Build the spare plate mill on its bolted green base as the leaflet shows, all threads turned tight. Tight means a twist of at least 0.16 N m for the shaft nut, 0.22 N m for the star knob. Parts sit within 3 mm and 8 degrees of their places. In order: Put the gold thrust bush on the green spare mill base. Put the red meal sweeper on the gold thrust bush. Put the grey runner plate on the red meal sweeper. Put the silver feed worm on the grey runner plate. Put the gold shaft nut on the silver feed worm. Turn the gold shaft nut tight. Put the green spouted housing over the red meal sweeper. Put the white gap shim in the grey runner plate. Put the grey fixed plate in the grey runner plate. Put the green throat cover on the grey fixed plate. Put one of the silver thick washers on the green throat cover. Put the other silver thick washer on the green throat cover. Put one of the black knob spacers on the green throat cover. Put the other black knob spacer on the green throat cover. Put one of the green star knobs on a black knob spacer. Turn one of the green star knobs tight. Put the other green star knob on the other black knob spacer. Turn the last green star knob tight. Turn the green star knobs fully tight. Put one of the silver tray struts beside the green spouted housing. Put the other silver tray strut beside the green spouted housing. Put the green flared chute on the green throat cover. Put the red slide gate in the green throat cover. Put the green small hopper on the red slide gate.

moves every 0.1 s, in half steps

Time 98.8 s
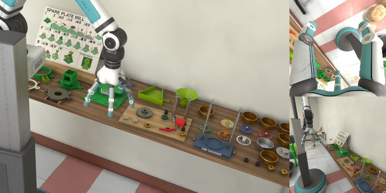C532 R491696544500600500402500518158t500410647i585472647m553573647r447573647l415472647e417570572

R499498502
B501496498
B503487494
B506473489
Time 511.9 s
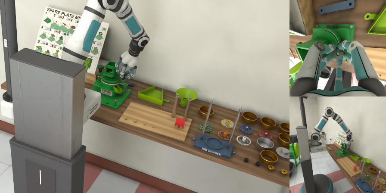C532 R503746688475595518519523405030t500476647i521486646m518516646r493520645l479498645e473619616

Ri479524484m477487486r504473486l527493486
R501498498500496500500i479525484m476487486r503472486l527491486
Ri480526484m476488486r502471486l528490485
Ri480527483m476487485r502471486l527493485
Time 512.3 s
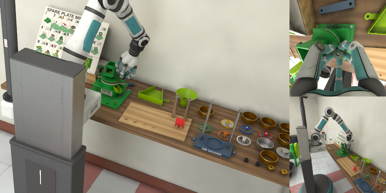C532 R503746688474595518521524405030t500476647i521487646m517517646r492520645l480493646e473619616

Rr502470485l526498484
hold
Rt500511495i486511492m490491494r502484493l514501493
Rt500499500i499500500m500499500r501500500l501500500
R501498498500500497500i501500500m501500500r500501500l499500500
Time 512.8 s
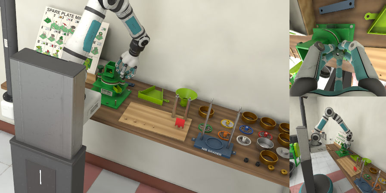C532 R503746688474595518521524405032t500475647i521485647m518517646r492521646l479492646e473619616

R503500500503488497500m500501500r499500500
R503500500504466498500t500500499i501502499l500499499
R503500500505436497500t500499499i502501499m500501499r499500499l500499499
R502500501507426495500t500496499i504499500m502503499r498502499l498499499
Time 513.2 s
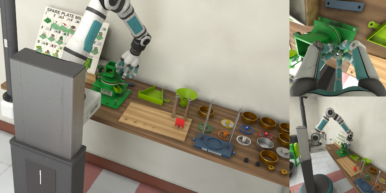C532 R503746688471595511552526418035t500473646i523487646m518519646r490522646l477490646e474620618

R500500500507434498500t500497500m502504499r499503499l497500499
R501500498504454501500t500504500i499506501m495500501r496499501l499502500
Rt500504500m496500501r495499501l498502501
R498498499500496500500t500505500l498501501
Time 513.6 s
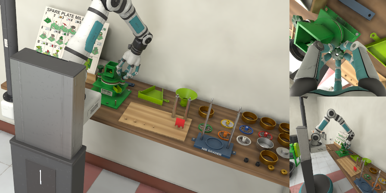C532 R503746688469595506571528436036t500474647i524491647m516520646r485522646l475491646e476622621

Rt500499500i495503500m497497500r498500500
Rt500499500i499501500m497497500
Rm497496500
Rt500508497i489504494m495493495r505492496l509503496
Rt500515493i479507489m489485490r511484491l519506491
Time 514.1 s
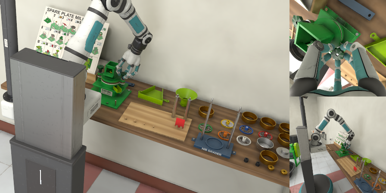C532 R503746688469595506571527436034t500475646i523492647m514519647r485521646l475492646e476622621

Rt500520489i472509482m484479483r515479485l525508485
Rt500519490i473509483r514481487l522507487
Rt500518491m485480485
R501496496t500517491i474507484r514482488
Rm486480485
Rr515483488
hold
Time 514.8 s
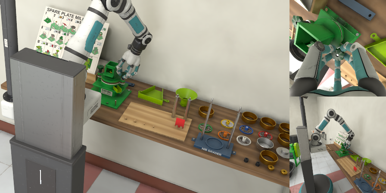C532 R503747688469595506571528435029t500477646i522494646m513518646r486519644l478493644e476622621

R501496496498510499500
R501496496497528500500
R501496496497542500500
R502496494497546500500
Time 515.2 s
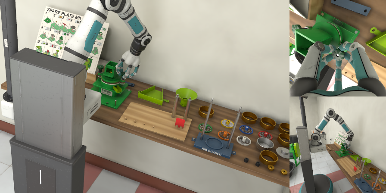C532 R503747688470595511556527421029t500478646i521490646m516515646r490520644l478496644e475621620

R502496494494548500500i475511484m482482485r511481488l521501489
R501496496494548500500i476514484m480484485r509480489l521499489
R501494496496550502500i476517484m479486486r506480490l522496490
R502494494496552502500i477519484m478488486r504479491l522493490
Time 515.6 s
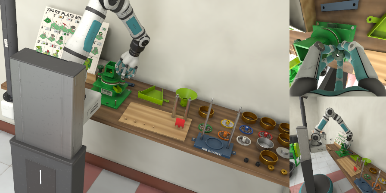C532 R503747688473595517526524406028t500478646i519486646m518512645r495521643l479500643e474620618

R502494494497542500500i479522484m476489486r501477491l522490490
R504492495500524500500t501518490i480525483r498477491l522487490
R501498498500492500500t501518490i481528483r495477492l521483491
Rt501519489i481530482m478489485r494477492l521481490
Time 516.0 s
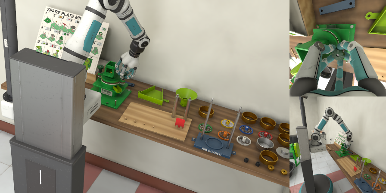C532 R503747688472594518522524406027t500477646i519485646m514514645r494521643l479500644e474619617

hold
Rt501518489m480488486r497476490l524484488
Rt501519489i477516482m482489487
Rt501517491i483502491m488491491r499482493l520494490
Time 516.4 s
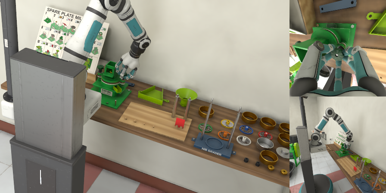C532 R503748688471594518523525406024t500475646i519507643m508514643r491517643l480490645e474620617

R500488503498506493500t500508497i494499497m497496497r501494498l508499496
R503482503498504490500t500501500i501498501m503499500r500501500l499502500
R504474501498494490500t500499500i501499501m503500500r500501500
R507464501499484492500i500498500r499500500l499501499
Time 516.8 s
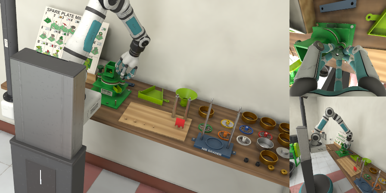C532 R503746688473595516527524407032t500473647i524506646m514519646r491520644l477492646e473619617

R510458501502478494500t500500499i499498499m500497498r499500500l499500499
R507464498503476497500t500498499i500498498m499497497r499501499l499500499
R504480498500484497500t500498500i502498500m500500499r499501500
Ri505493501m503505501r496502501l497499501
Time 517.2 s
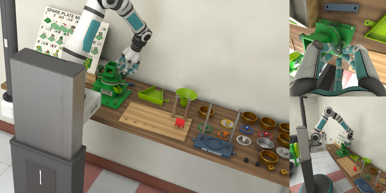C532 R505740688473595514540524412032t500472646i524503644m513516644r490521643l477492645e472618615

Ri504491502m504506502r495502502l496499501
Rt500499500i503491502m503506502r495502502l496499501
R500496497i502494501r496502502l497500501
R493480499504488495500i501496501m501502501
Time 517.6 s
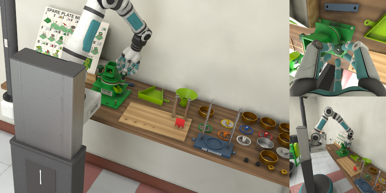C532 R505740688474595514541524412040t500471646i527493646m516522646r484523646l473491646e472618615

R483458504506472490500l499500501
R467452511506448481500
R453462515507424474500i500499500
R445478518505410470500
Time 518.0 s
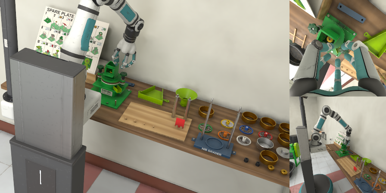C532 R497731691484598509578518439041t500471646i527492646m517523646r483523646l472491647e465615612

R445488518502406470500
R445494518498406472500
R446494517495408475500
R445498518491408477500
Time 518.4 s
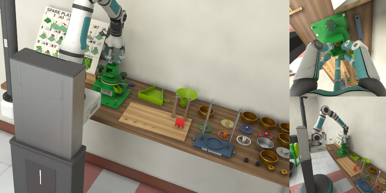C532 R486730695501600501600499504041t500471646i527491646m517523646r483523646l472491647e458614612

R445500518487406478500
R445504518482406482500
R446506517479408482500
R450514515476416485500
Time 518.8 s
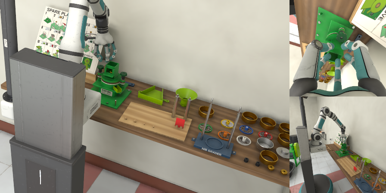C532 R474732699518598493573491567041t500471646i527491646m517523646r483523646l472491647e452615617

R456522512476426488500
R472532508484452491500
R490536502
R500526497500496500500
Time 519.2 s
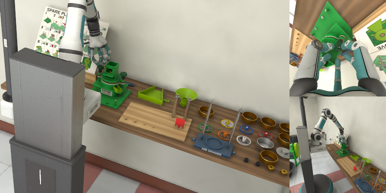C532 R470739701526596490551496586041t500471646i527491646m517523646r483523646l472491647e449618624

hold
hold
R501498498
R501500498
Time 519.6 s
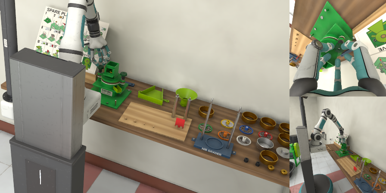C532 R470739701526596490550495586041t500471646i527491646m517523646r483523646l472491647e449618625

R503506497503498497500
R504514498504496493500
R503520497501490493500
R500524497500482494500
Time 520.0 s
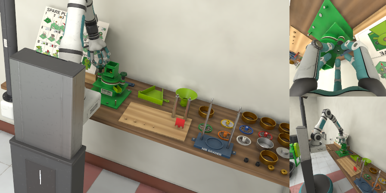C532 R470743701530595492545493589041t500471646i527491646m517523646r483523646l474491646e448619626

R501524496498480499500
R504518495500482500500
R504510495500488500500l496500501
R504506495
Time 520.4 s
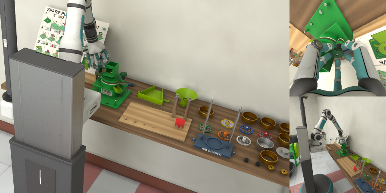C532 R469746701532595495536493593041t500471646i527491646m517523646r483523646l476491646e447620627

Rt500502500i498501500m499498500r501498500l497501501
Rt500504500i496501500m497496500r502497500
Ri496501500r502497500
Rt500504500i496501500m497496500r502497500
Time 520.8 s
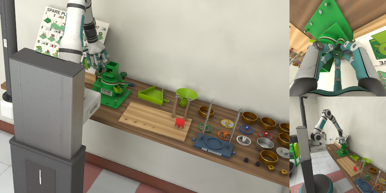C532 R470746701533594495536493593034t500475646i524492647m514520646r485521646l476491646e447620627

Rt500504500i496501500m497496500r502497500
Rt500500501i498501500m497496500r500501500
Rt500505497i492503496m495494496r505493496l506504497
Rt500512493i483506490m490486490r511485490l516507492
Rt500519489i474508484m485479483r516478484l524510486
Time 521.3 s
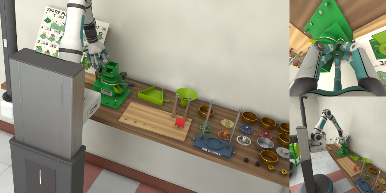C532 R470746701532594495535493593029t500477646i522494646m513517646r487519645l478491645e447620627

Rr515479485
Rt500517491r514480486l522509487
Rm485480485
Rr513480487
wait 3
R503502497502518501500
R504502498504538501500
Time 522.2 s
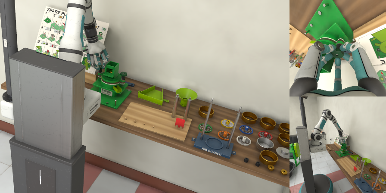C532 R470746701532594493543492590029t500477646i522492646m514516646r488519645l478492645e448620628

R504502498504548501500
R504500498504548501500m483482485r510479487l522505488
R503502497506548500500t500518490i476511484m481484485r507478487l522502488
R503502497506550500500i478513485m480486486r505476488l523499488
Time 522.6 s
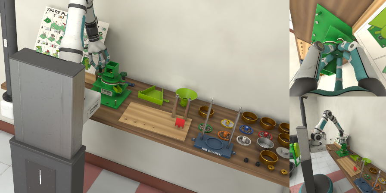C532 R470746702529595486570489570028t500477646i518488645m517512645r492521644l477498644e448622631

R503502497506552500500i479516485m478488487r503476488l524496488
R505504497504550498500i482517486m478489487r502475488l524493489
R505504494503534500500i483519487m477491487r500474488l525489488
Rt500518490i485520488m476493488r498473489l526485488
